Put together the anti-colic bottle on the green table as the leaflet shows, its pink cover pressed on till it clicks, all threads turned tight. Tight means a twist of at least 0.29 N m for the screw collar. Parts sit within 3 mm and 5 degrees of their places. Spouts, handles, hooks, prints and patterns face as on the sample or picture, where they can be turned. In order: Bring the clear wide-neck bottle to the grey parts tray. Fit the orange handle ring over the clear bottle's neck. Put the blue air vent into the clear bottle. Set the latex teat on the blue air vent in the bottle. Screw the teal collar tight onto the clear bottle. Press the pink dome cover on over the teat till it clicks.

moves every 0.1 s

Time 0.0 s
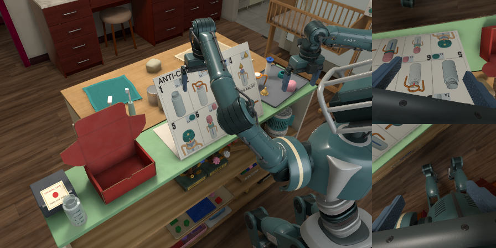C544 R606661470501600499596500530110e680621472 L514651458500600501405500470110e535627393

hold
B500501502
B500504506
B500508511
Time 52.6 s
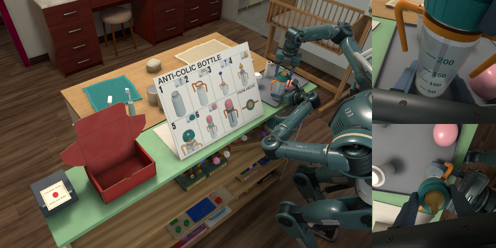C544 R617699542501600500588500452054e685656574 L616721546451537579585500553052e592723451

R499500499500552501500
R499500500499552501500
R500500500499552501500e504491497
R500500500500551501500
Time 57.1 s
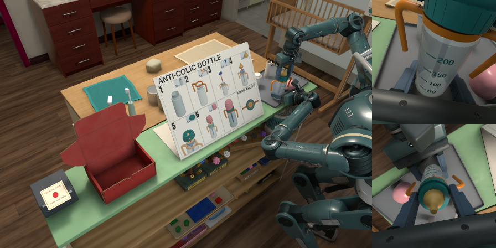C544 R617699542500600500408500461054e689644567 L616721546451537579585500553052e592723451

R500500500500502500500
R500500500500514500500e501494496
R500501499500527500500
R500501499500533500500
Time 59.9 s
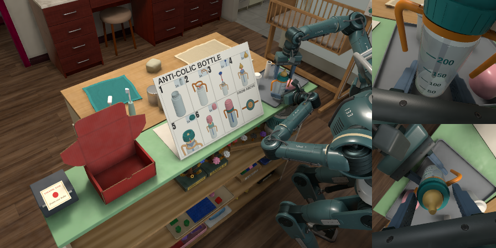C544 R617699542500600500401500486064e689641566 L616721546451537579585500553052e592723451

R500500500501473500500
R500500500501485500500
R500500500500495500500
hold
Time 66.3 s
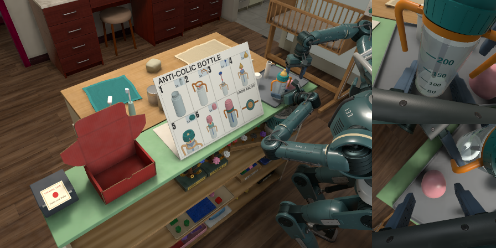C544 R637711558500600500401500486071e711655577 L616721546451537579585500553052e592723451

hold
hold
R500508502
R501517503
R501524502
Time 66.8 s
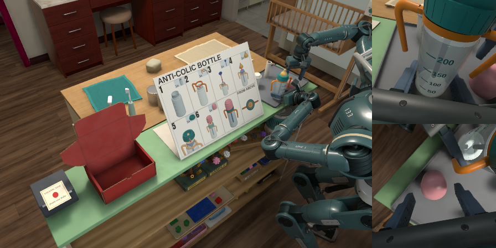C544 R637715559500600500401500486071e711657578 L616721546451537579585500553052e592723451

R500527501
R500521500e497512505
R500513500e499512505
R500507500
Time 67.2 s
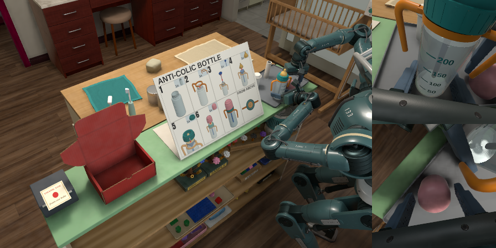C544 R638724559500600500401500486071e710662580 L616721546451537579585500553052e592723451

hold
hold
R500500500500500500478
hold
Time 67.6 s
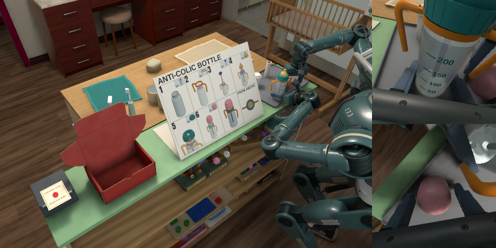C544 R637725559500600500401500485065e710662580 L616721546451537579585500553052e592723451

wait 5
R500500500500500500497
hold
hold
hold
hold
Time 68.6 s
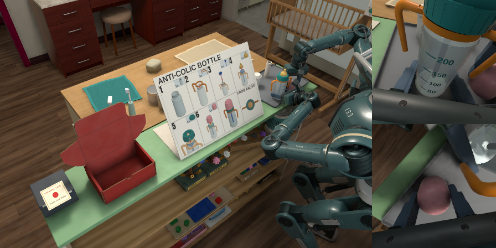C544 R637725559500600500401500485051e710662580 L616721546451537579585500553052e592723451

R500493500
R500483500
R500472500
R500463499
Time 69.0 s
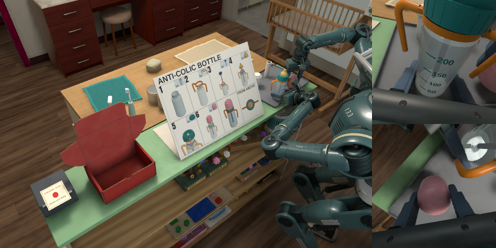C544 R637716559500600500401500486051e710660579 L616721546451537579585500553052e592723451

R497458498
R493457497e493480491
R492454496
R493451494
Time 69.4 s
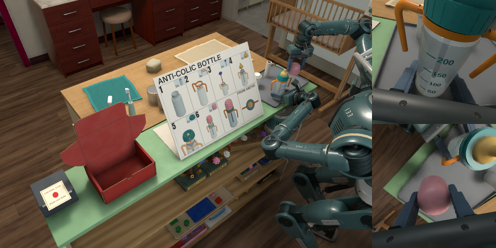C544 R635695557500600500401500485051e708653576 L616721546451537579585500553052e592723451

R489454489
R482460484
R473470477498500500500
R468482473497500499500
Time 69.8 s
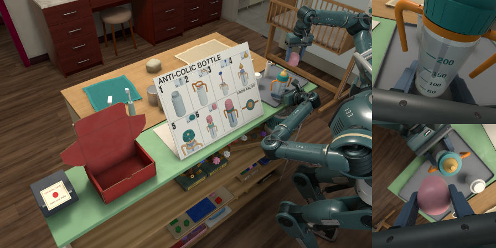C544 R625679549500600498401500485051e698643569 L616721546451537579585500553052e592723451

R471496478496500499500e471490487
R478506484495500500500e481496493
R489515492496500500500
R497521498497500500500
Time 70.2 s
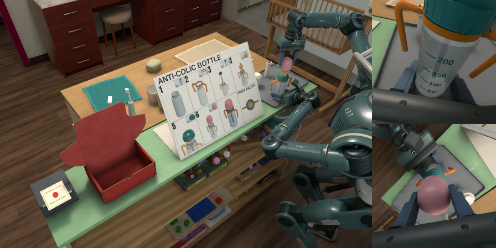C544 R618683542502600492401501485051e689641566 L616721546451537579585500553052e592723451

R500521501497501500500
R500517501
R500510500499500500500
hold
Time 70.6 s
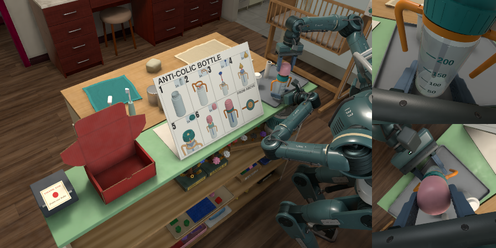C544 R618689543502599490401500486052e689645568 L616721546451537579585500553052e592723451

hold
R500499500500500500505
R500500500
R499503500
R499505501
R499505501
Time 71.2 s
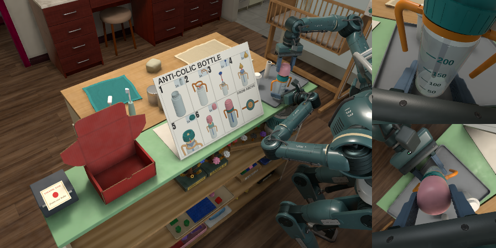C544 R617690543502599490401500486053e689645569 L616721546451537579585500553052e592723451

R500504500
R500502497
R501501494
R501502495502500500500
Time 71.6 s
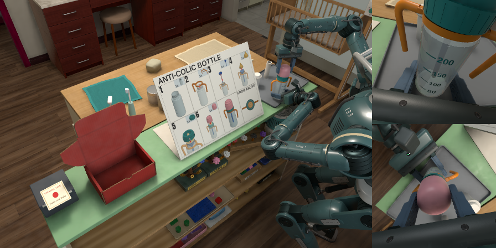C544 R617691542501599490401500486053e689645569 L616721546451536579585500553052e592723451

R500503498504500501500
R500505500505500501500
R500505501505500501500
R499505500504500500500
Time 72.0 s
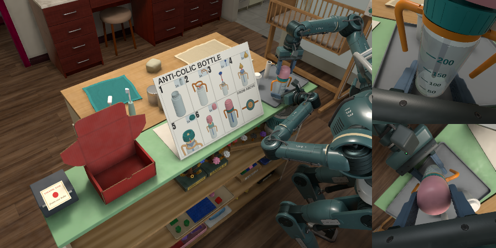C544 R617693542500600498401500486053e689644568 L616721546451537579585500553052e592723451

R500506500503500500500
R500506500
hold
hold
R499510500
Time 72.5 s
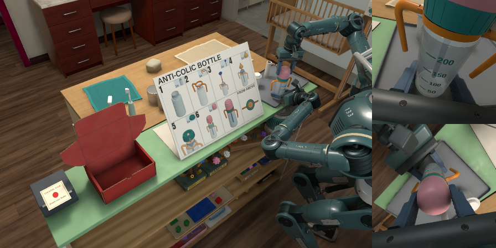C544 R618693542500600500401500486053e689644568 L616721546451536579585500553052e592723451

R499514500
R499518500
R499521500
R499522500
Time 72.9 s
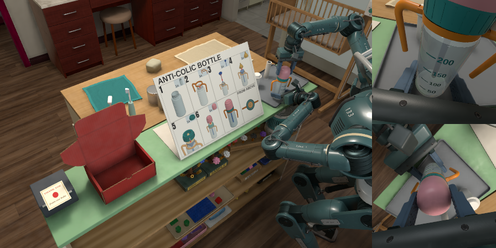C544 R618694542499600501401499486053e689644568 L616721546450536579585500553052e592722451

hold
hold
hold
R499513500
R499508500
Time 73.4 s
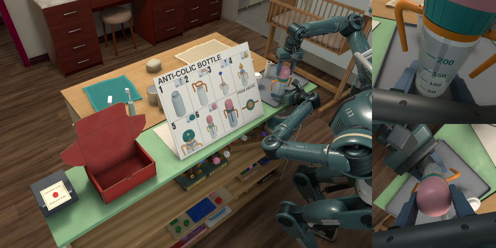C544 R618694542499600501401500486053e688644568 L616721546450537579585500553052e592723451

R499503500
R499500500
R499498500
R500498500
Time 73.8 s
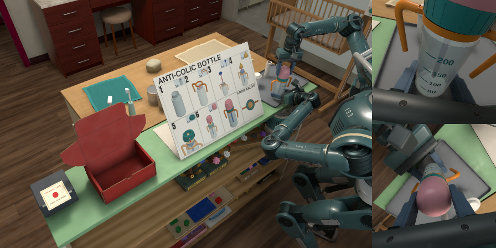C544 R617694542500600501401500486053e688644568 L616721546451537579585500553052e592723451

R500498500
hold
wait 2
R500500500499500500518 L500501500500500500511
hold
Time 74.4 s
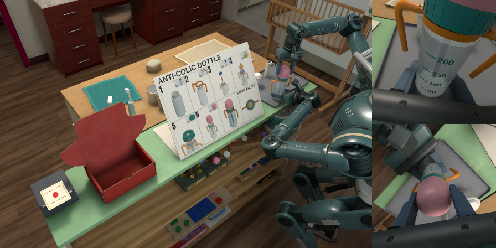C544 R617694542500600500401500486058e688644568 L616721546451537578585500553052e592722451

R500501500
hold
R500499500 L500500499
R500490500 L503499495
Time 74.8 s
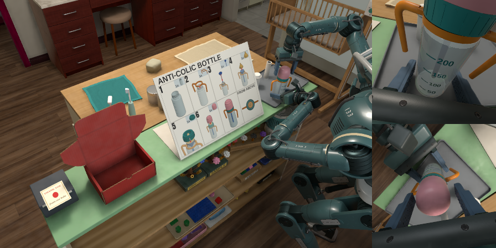C544 R617694542500600500401500486071e688644568 L616721546451537579585500553063e592722451

R500479499 L506497490
R501467499 L509494485
R501459500e500485487 L513490480
R500463500 L515486477
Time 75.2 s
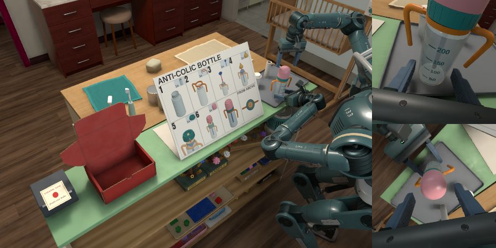C544 R617680542500600500401500486071e688639564 L620718540451537579585500553063e592723451

R500473500 L515484476
R500487500 L511486481
L508489488
L504494494
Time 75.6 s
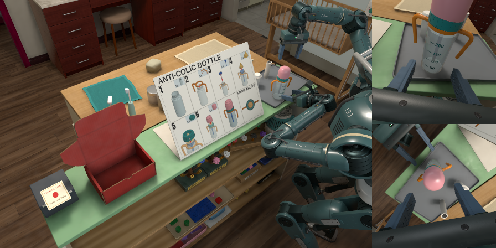C544 R617673542500600500401500486071e688637562 L626712531451537579585500553063e592721453

hold
hold
L500500500
hold
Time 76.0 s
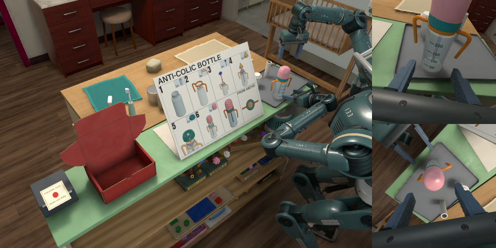C544 R617673542500600500401500486071e688637562 L626712531451537579585500553063e592721453

hold
hold
hold
hold
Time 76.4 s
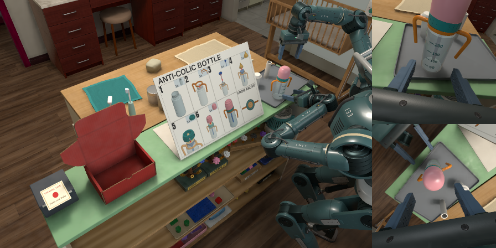C544 R617673542500600500401500486071e688637562 L626712531451537579585500553063e592721453

done
